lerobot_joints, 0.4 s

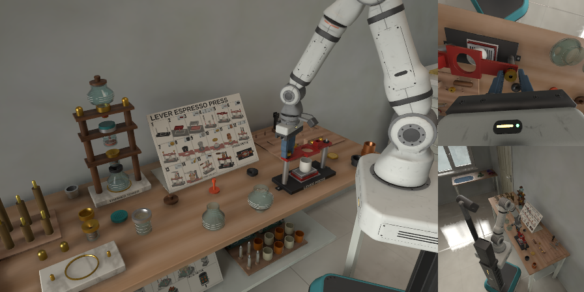R joints 13 19 136 0 25 -170, 408 -78 144, 0 0 -100, 40 92 0, 32. Torso joints 539. Base. Camera 308 952 717, 29 -83 -47, -95 -32 -2
{"j1.pos": 12.8, "j2.pos": 19.3, "j3.pos": 136.0, "j4.pos": 0.3, "j5.pos": 24.7, "j6.pos": -169.8, "grip.pos": 29, "t1.pos": 539.4, "forward.pos": 0.0, "left.pos": 0.0, "turn_left.pos": 0.0}

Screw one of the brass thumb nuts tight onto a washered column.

{"j1.pos": 12.7, "j2.pos": 19.2, "j3.pos": 136.0, "j4.pos": 0.2, "j5.pos": 24.9, "j6.pos": -169.4, "grip.pos": 22, "t1.pos": 539.4, "forward.pos": 0.0, "left.pos": 0.0, "turn_left.pos": 0.0}
